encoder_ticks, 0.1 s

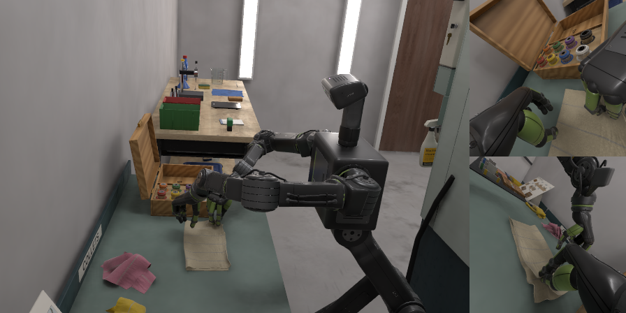R joints 65 56 -86 125 -142 34 -142, 432 -68 32, 22 26 -94, 60 72 34, 0, tips 14 41 125, 24 46 124, 6 53 125, -10 43 56, -22 42 51. L joints 100 22 -110 92 -103 40 -145, 534 -15 61, 1 0 -100, -71 70 -1, 32, tips 15 -23 124, 24 -70 126, 7 -70 125, -10 -40 66, -21 -40 60. Torso joints 397. Base. Camera 484 1286 792, -7 -93 -35, -100 5 7
2793,2680,1071,3474,428,2435,436,0,14,41,125,24,46,124,6,53,125,-10,43,56,-22,42,51,3183,2300,793,3096,878,2504,397,32,15,-23,124,24,-70,126,7,-70,125,-10,-40,66,-21,-40,60,397,0,0,2048

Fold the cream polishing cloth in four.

2806,2680,1063,3482,448,2464,432,0,19,76,108,19,34,118,5,36,116,-10,43,56,-21,41,51,3183,2300,792,3096,878,2504,397,32,15,-23,124,24,-70,126,7,-70,125,-10,-40,66,-21,-39,59,397,0,0,2048
